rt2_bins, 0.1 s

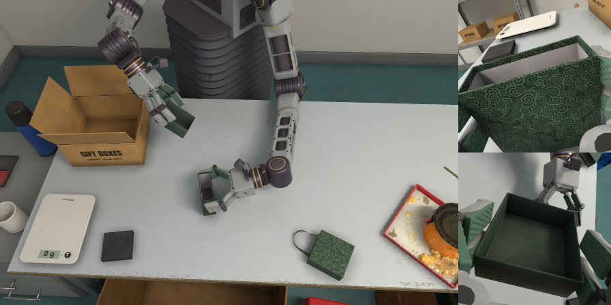R 505 329 240, -17 67 -73, 73 58 36, 88. L 550 518 67, 82 -53 -21, -54 -84 -1, 99. Camera 819 927 968, -38 -43 -82, -74 68 -1

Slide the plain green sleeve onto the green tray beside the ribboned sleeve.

0 128 128 128 128 128 128 64 128 128 128 128 128 128 47
